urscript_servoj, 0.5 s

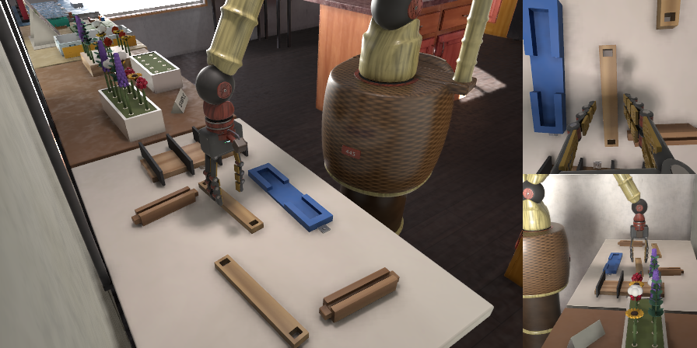R joints 14 25 40 85 0 29 86, 571 -138 57, -1 0 -100, 98 -18 0, 57. Torso joints 305. Base. Camera 1081 458 628, -60 -57 -56, -66 75 -4
servoj([0.2502, 0.4347, 0.6998, 1.4921, -0.0071, 0.5142, 1.5088])
rq_move(145)
set_torso([0.305])
set_base([0.000, 0.000, 0.0000])

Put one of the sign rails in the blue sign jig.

servoj([0.2588, 0.4858, 0.7198, 1.4660, 0.0120, 0.4631, 1.4844])
